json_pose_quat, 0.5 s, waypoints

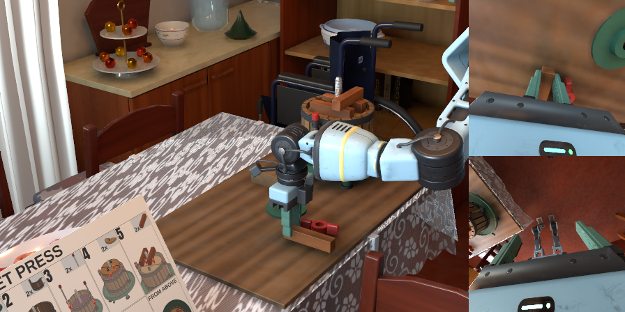R 420 -99 418, 0 0 -100, 0 -100 0, 110. L 242 693 45, 0 0 -100, 29 -96 0, 23. Base. Camera -861 1655 906, 73 -54 -42, -60 -80 -3
{"right": {"position": [0.420, -0.099, 0.418], "rotation": [0.000, 1.000, 0.000, 0.000], "gripper": 0.110}, "left": {"position": [0.242, 0.693, 0.045], "rotation": [0.001, 0.989, 0.149, -0.001], "gripper": 0.023}, "base": [0.000, 0.000, 0.000]}

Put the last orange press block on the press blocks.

{"right": {"position": [0.419, -0.100, 0.418]}, "left": {"position": [0.282, 0.646, 0.138], "rotation": [0.003, 0.961, 0.277, 0.000], "gripper": 0.013}}
